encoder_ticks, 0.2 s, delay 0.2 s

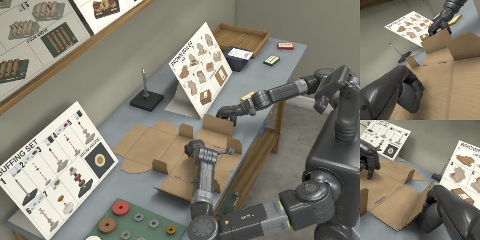R joints 72 60 -77 115 40 -38 64, 537 -163 11, 23 37 -90, 93 19 31, 0, tips 21 44 80, 17 47 124, 6 44 75, -10 41 66, -22 38 60. L joints 75 41 -75 108 54 -46 27, 529 40 15, 20 -20 -96, -67 69 -28, 0, tips 21 -44 80, 17 -48 124, 6 -43 74, -10 -40 66, -22 -38 60. Torso joints 223. Base. Camera -56 1043 1177, 43 -64 -64, -85 -52 -4
2863,2735,1173,3355,2505,1619,2777,0,21,44,80,17,47,124,6,44,75,-10,41,66,-22,38,60,2900,2517,1194,3281,2660,1527,2351,0,21,-44,80,17,-48,124,6,-43,74,-10,-40,66,-22,-38,60,223,0,0,2048

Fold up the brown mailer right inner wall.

2872,2726,1181,3363,2508,1598,2782,0,21,44,81,17,49,125,6,44,75,-10,41,66,-22,38,60,2892,2511,1186,3272,2655,1527,2350,0,21,-45,81,15,-58,127,6,-43,74,-10,-40,66,-22,-38,60,222,0,0,2048
